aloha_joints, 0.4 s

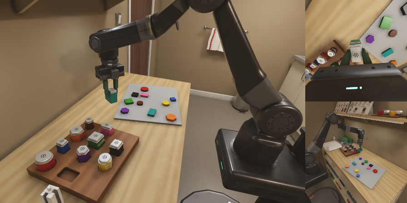R joints 2 49 61 0 70 36, 672 -90 147, 0 0 -100, -61 -79 0, 33. Torso joints 499. Camera 384 537 497, 13 -86 -50, -98 -20 8
[0.040, 0.852, 1.062, 0.000, 1.225, 0.621, 0.30, 0.499]

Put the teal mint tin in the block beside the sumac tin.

[-0.121, 0.823, 1.087, 0.000, 1.230, 0.639, 0.20, 0.499]
